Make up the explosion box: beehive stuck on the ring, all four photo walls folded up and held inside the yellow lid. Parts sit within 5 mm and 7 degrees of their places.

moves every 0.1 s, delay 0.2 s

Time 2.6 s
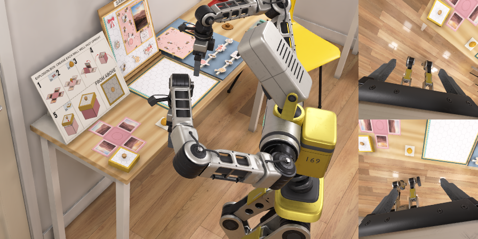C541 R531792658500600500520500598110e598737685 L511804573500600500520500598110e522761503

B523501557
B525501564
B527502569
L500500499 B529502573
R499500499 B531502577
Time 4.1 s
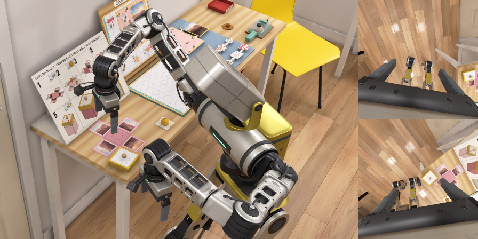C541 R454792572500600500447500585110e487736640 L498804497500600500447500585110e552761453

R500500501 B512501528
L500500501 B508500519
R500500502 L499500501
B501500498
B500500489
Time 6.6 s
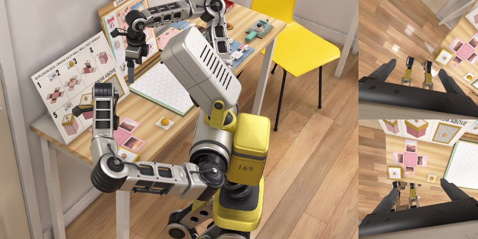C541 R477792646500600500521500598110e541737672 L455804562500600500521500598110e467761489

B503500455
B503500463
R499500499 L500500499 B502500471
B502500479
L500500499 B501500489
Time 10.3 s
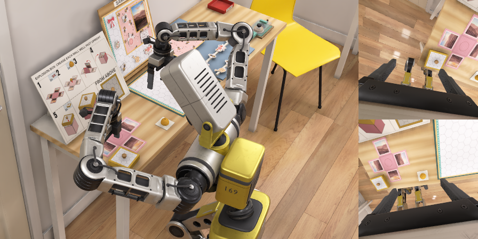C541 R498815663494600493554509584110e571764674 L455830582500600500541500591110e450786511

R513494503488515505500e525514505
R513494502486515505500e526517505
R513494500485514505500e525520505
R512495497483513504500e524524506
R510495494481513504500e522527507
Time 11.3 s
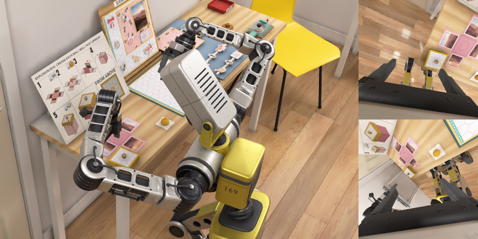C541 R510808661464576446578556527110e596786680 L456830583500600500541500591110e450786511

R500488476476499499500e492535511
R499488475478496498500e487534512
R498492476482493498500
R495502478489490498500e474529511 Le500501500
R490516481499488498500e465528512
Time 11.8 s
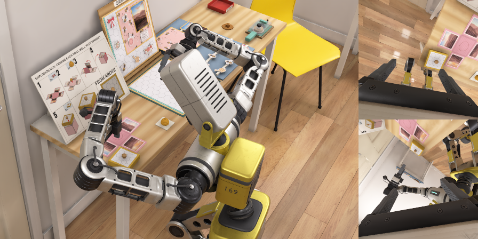C541 R509802648465546418578562502110e595805685 L456830583500600500541500591110e450786511

R485528482508487499500e458522510
R482535482514486500500e454515507
R480535482518485501500e453508505
R480533482520485502500e452501502
R480530483522486502500e452496499
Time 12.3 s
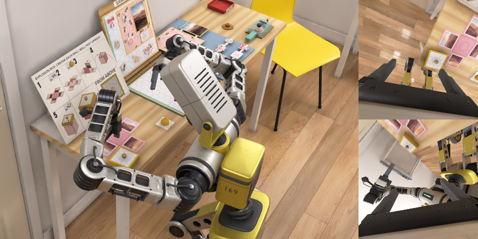C541 R501817637490557419576557531110e570819691 L456830583500600500541500591110e450786511

R481526485523487502500e454490496
R482522488524487503500e458484494
R484518491523488503500e463482493
R485515494523490504500e466481490
R485512496522491504500e471481490
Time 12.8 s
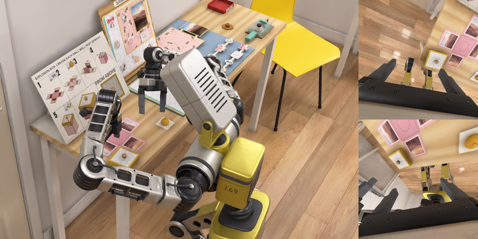C541 R492829629504584446562540567110e550815690 L456830583500600500541500591110e450786511

R486508498521492504500e474480489
R488505500519494504500e478482489
R490503501516495504500e483484490
R491502502514496503500e487484491
R492501502511497502500e489487492
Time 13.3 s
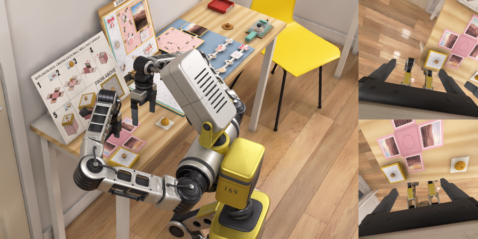C541 R484834628503599483549513586110e534805684 L456830583500600500541500591110e450786511

R494500502508497502500e492492494
R497500501505498502500e496493496
R499500500503499501500
hold
hold
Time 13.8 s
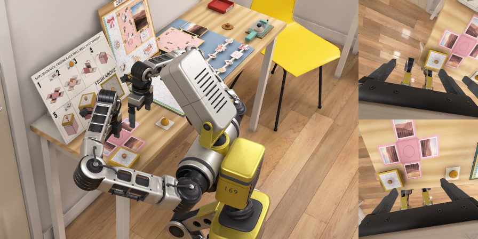C541 R481835629500600500544500590110e529798681 L456830583500600500541500591110e450786511

hold
R495505490500500500487e494494495 L494506496504502506500
R491511479500500500475e486492489 L488511492509504512500
R489513474e481496486 L486512490511505514500
R488512475500501500487 L486511491510505515500
R489512476 L486511492510505515500
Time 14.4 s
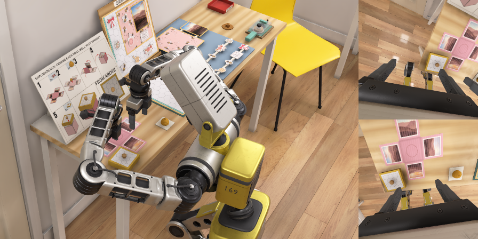C541 R479837625500600500544500590085e525796678 L453832581491599507544498590110e450788506

R489512476499500500488 L486511491510505514500
R489512475 L487510491510505514500
R489512475500500500488 L487510491510505515500
R489512475 L486510491510505515500
R490512477500500501497 L487510491510506514500
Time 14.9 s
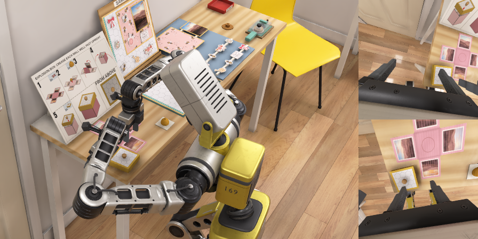C541 R473844611501600500545500589060e514797670 L445838576467590527553494585110e452794490

R493509484 L488509492511506513500
R496504491 L488509492511506513500
L489509492511507513500
L490507493510508512500
L495504496506505507500
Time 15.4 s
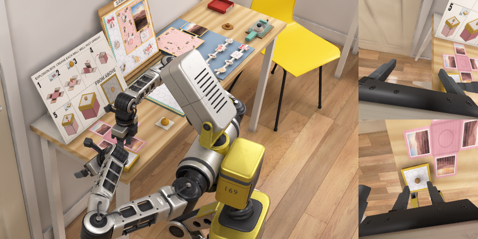C541 R468849601500600500545500590045e507799662 L438844572449571548564493577110e459805473

L498501499
hold
L500500500500500500500
hold
R500503500500500500495 L499501500501501501500
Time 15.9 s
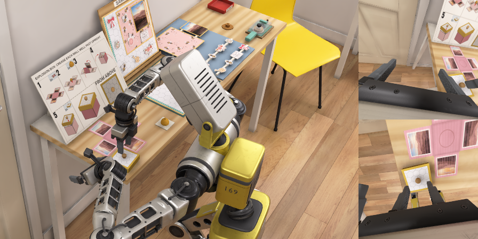C541 R468849601500600500545500590045e507799662 L436846570446560559570493571110e465810465

R499516500 L495503498505505504500
R499528500500500500493 L492505495509509508500
R500527499 L492506494510511509500
R500519500500500500494 L493506495510512508500
R500511500 L494506496510513507500
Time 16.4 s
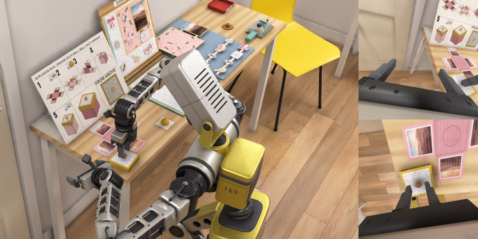C541 R468857601500600500545500589034e507803662 L433847568448550569577493564110e470812461

R500507500 L496505496510513506500
L498502497506509504500
hold
hold
R500501500500500500486
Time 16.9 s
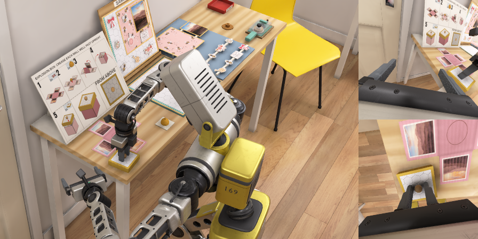C541 R468861601500600500545500589028e506806662 L431850566459534584589494546110e478814454

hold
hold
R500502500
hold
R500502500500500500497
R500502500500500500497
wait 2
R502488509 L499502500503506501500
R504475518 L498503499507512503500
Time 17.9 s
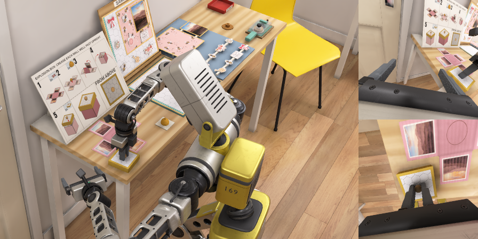C541 R468861601499600500545500589017e506806662 L431849567458534584588494546110e478814454

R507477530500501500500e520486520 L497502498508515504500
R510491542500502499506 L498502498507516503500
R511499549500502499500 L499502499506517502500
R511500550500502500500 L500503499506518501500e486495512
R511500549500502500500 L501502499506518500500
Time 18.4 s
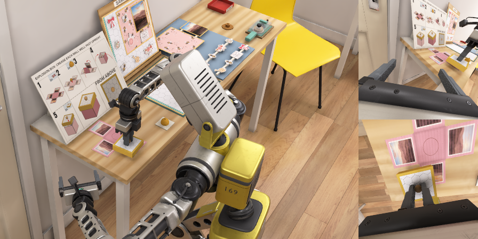C541 R472853619500600500547500589017e519802674 L430851566482521596598494520110e475812456

R511500549500502500500 L502501500506517500500
R511500550501502500500 L502502500505517500500
R512500550501502500500 L501503499505518501500
R511500549500502499500 L501505499505518501500
R511500549500502499500 L502505500505517501500e479502526
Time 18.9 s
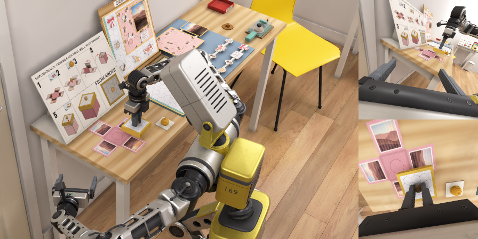C541 R479853646499600500550500587017e539805686 L431852565515511598599495485110e465811465

R511501549500502500500 L502508500505517500500
R512502548501502500500e529502507 L502511500506518500500
R508510536501502500500e519503504 L504521502505517500500
R504520521e510505502 L505532505504514500500
R502520509 L506542508503509500500
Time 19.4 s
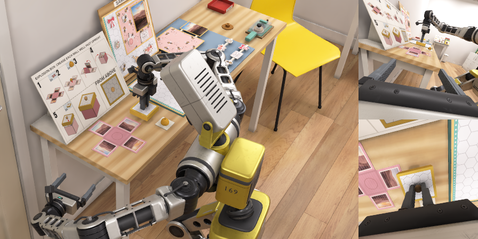C541 R485855671500600500553500585017e554807691 L432858565546502589589498454110e454816482

R501512502 L507546510
R500505500 L505533507
L502513503
L500502501
hold
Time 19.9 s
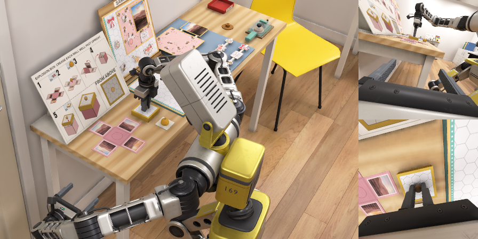C541 R485861673500600500553500585017e555809691 L434876569553499585585500447110e451828494

R500501500500500500517
hold
hold
hold
R500499499500500500515
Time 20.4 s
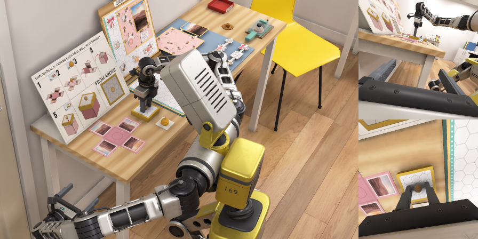C541 R485861673500600500553500585034e555809691 L434876569553500585585500447110e451828494

R504487496
R510472492
R521473485
R531486478500500500503
R537495474
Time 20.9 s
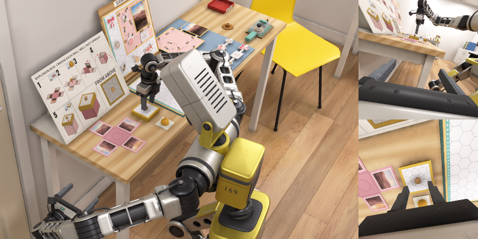C541 R488853671500600500553500585049e557807691 L434876569553500585585500447110e451828493

R537496474
R527497480
R515499489
R506500495
hold
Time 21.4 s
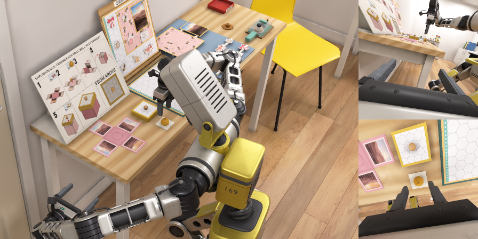C541 R505850659499600501553500585052e568807691 L434876569553500585585500447110e451828494

hold
R500516500
R501531500
R501531500
R500522500500500500493
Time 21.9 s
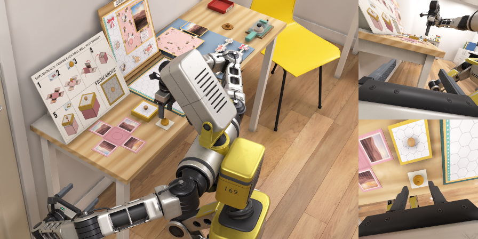C541 R506855658500600500553500585052e569808691 L434876569553500585585500447110e451828494

R500514500
R500507500
R500503500
hold
R500500500
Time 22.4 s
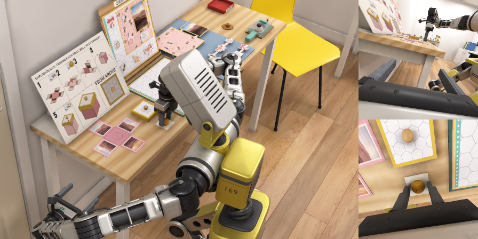C541 R506864658500600500553500585045e570811691 L434876569553500585585500447110e451828493

R500499500500500500486
hold
hold
hold
R500500500500500500497
hold
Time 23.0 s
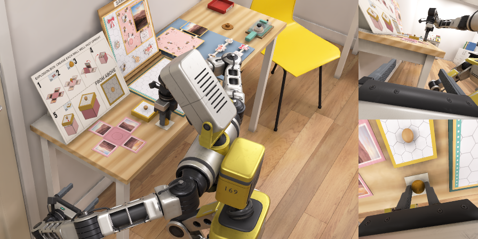C541 R506864658500600500553500585033e570811691 L434876569553500585585500447110e451828493

hold
R498481499500500500496e498492500
R494463497500500500509e491487500
R481467491e476486500
R468482485
R461492481500500499509
R459498480
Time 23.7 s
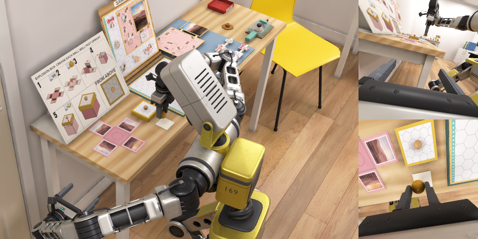C541 R498852655500600500553500585034e560805691 L434876569553500585585500447110e451828493

R458501480500500501509
R458501480
R458502480
R458505480500499501500
R459509480500498501500
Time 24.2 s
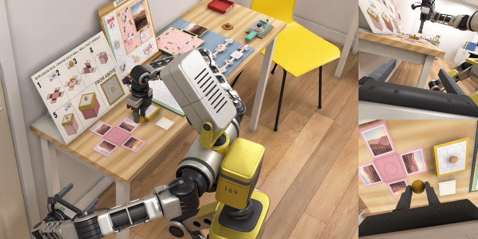C541 R475851644501600500553499585034e534804684 L434876569553500585585500447110e451828493

R462512482500497501500
R474510488
R486505494e490498492
R495502498500499500500
hold
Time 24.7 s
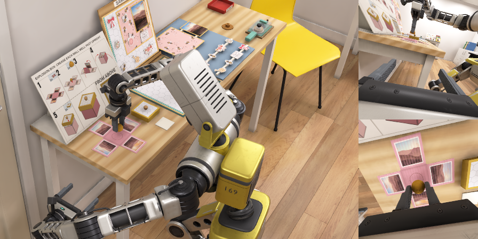C541 R459856636500600500551500586034e519804675 L434876569553500585585500447110e451828493

hold
hold
hold
R499514500
R499526501
R500522501
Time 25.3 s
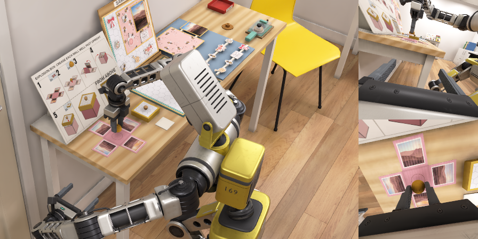C541 R459856636500600500550500587034e519804675 L434876569553500585585500447110e451828493

R500511500
R500507500
R500506500
R500504500500500500509
hold
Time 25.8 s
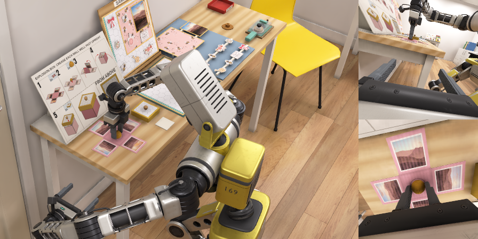C541 R458865636500600500550500587034e519809675 L434876569553500585585500447110e451828493

R500503500500500500509
hold
R500502500499500500509
hold
hold
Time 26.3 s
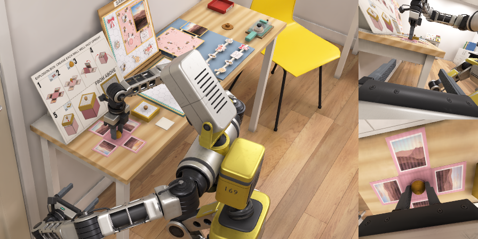C541 R458865636500600500550500587035e519809675 L434876569553500585585500447110e451828493

hold
R499496494 L509513516500501500500
R498491486500501500500 L519525534500502500500
R495493476 L526519543
R494497468500501500500 L527506542
R494500465500502500500 L520501531e497498512
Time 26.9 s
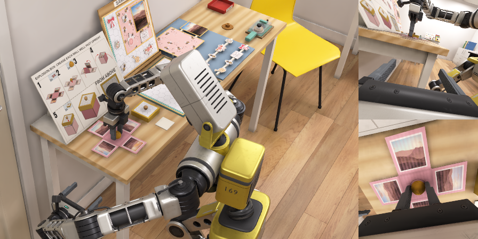C541 R458864633500600500550500586034e517808674 L439881576555500584584500445110e450832498

R494500465 L510501516e498497508
R494500466500501500500 L503500506e500499502
R494500465500501500500
R494500465
R494500465500501501500 L500500499
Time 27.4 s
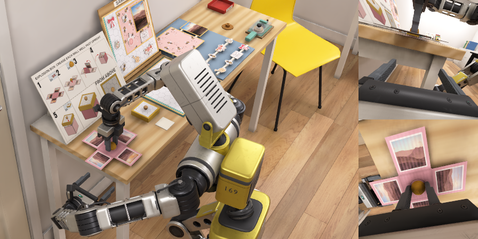C541 R454863615500600500552500585034e507807664 L447883590555500584584500445110e449833504

R494502468500502501500
R495504472
R497506484
R499506495
R500504500
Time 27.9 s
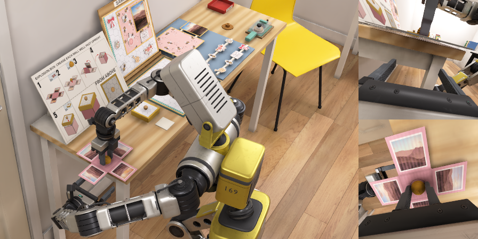C541 R451864597500600500554500584034e499808651 L447883590555500584584500445110e450833503

hold
hold
R500501501500501499516
hold
R500501500500500500500
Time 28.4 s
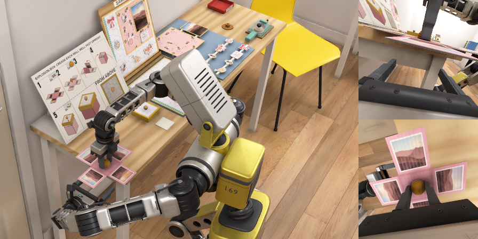C541 R451866596500600500554500584034e499809650 L447883590555500584584500445110e450833503

hold
R500500501
R501500503
R502501503
R501503502
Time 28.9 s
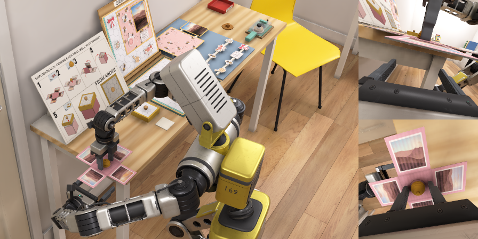C541 R451866596500600500555500584050e499809651 L447883590555500584584500445110e450833503

R500504500
R500504500
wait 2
L501487502
L503473504
L502469504
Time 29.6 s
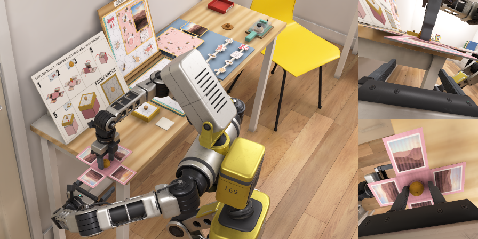C541 R451866597500600500555500584050e499809651 L448882590555500584584500445110e450833503

L501473501
L500475500
L500476501
L501476503
L503476507
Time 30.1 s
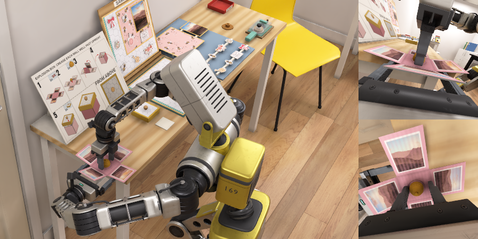C541 R451866597500600500555500584050e499809651 L448868591554500584584500446109e449823497

L508485512
L511493517
L513499521500501500500e497498512
L513502521500501500480e496499516
L512502518e498502510
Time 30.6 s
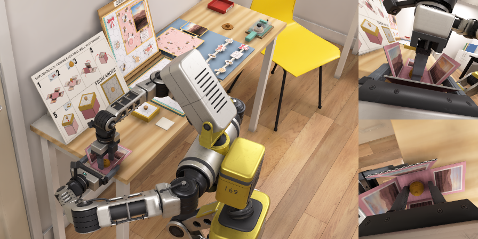C541 R451866597500600500555500584050e499809651 L452859597555500584584500445110e448819496

L509501514500500500480e499503507
L506501510
L505501508
L503501504
hold
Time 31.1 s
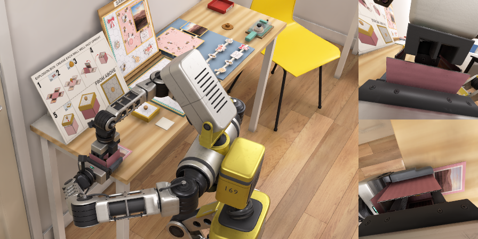C541 R451866597500600500555500584050e499809651 L457860605555500584584500445079e447819502

R500502500
R500498500
R500483500
R500465499
R500453499
R500450500
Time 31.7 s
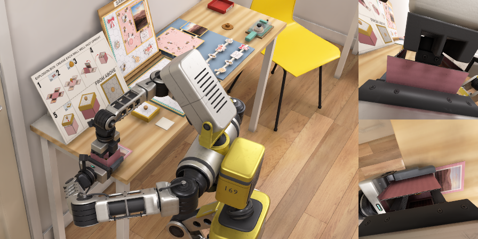C541 R451861597500600500555500584050e499805651 L458860605555500583583500445079e447820503

R500464500
R500481500
R500494500
hold
hold
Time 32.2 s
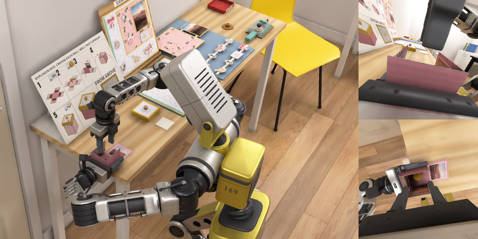C541 R452843597500600500555500584050e500797650 L458860605555500583583500445079e447820503

hold
R500500500
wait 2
R509500521500500500513
R518500541500499500527
R521500550
R521500549500500500513
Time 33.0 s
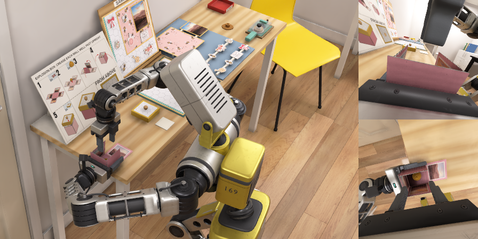C541 R454843603500600500555500584076e504798658 L457860605555500583583500445079e447820503

R521500550
R521501550500500499512e535501533
R521501549500499499500
R522501548500499500506
R522503548
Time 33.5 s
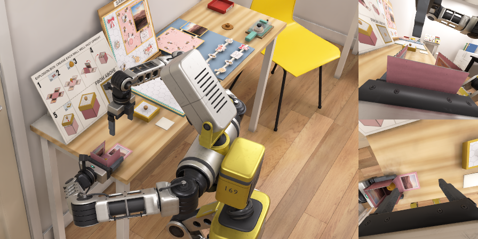C541 R465843627500600500554500584102e519799674 L457860605555500583583500445079e447820503

R521505548
R520507548
R520508548
R521509548
R520509546501499499500
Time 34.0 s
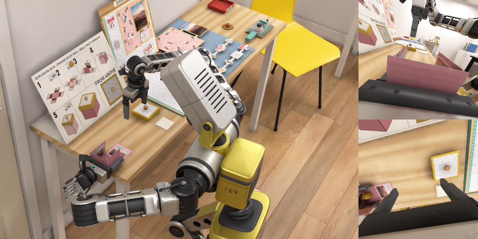C541 R477845653499600500553501585108e540803687 L457860605555500583583500445079e447820503

R514506532
R507503516
R502501506
hold
hold
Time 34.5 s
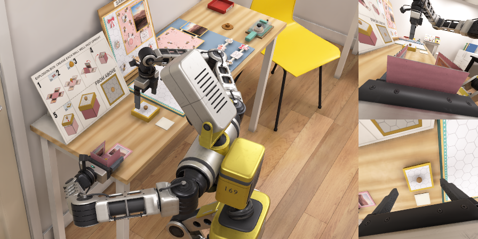C541 R485849673500600500553500585108e554807691 L457860605555500583583500445079e447820503

hold
hold
R500518500e504503501
R500535500500500500496e503509501
R500536501e504508501
R500526500500500501490e504507501
